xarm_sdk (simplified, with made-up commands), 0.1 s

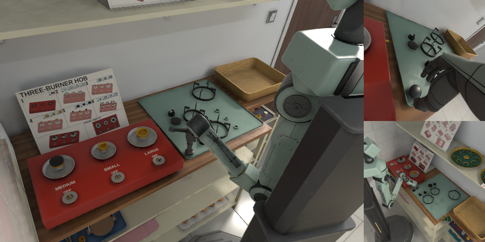R 387 170 65, 0 1 -100, 91 -41 0, 60, tips 20 17 149, 31 96 150, 8 96 150, -13 48 80. Base. Camera -385 467 909, 72 -23 -65, -22 -97 9
arm.set_servo_cartesian([386.7, 169.7, 64.6, 180.0, -0.3, 65.6])
arm.set_gripper_position(443)
arm.move_thumb(19.6, 16.6, 148.7)
arm.move_index(31.2, 95.7, 150.5)
arm.move_middle(8.3, 95.9, 150.1)
arm.move_ring(-13.3, 48.0, 79.6)
base.move(0.0, 0.0, 0.0)

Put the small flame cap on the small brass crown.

arm.set_servo_cartesian([387.5, 170.4, 58.6, 179.9, -0.2, 65.7])
arm.set_gripper_position(437)
arm.move_thumb(19.6, 17.7, 148.7)
arm.move_index(31.2, 94.3, 150.5)
arm.move_middle(8.3, 95.0, 150.1)
arm.move_ring(-13.3, 48.0, 79.7)
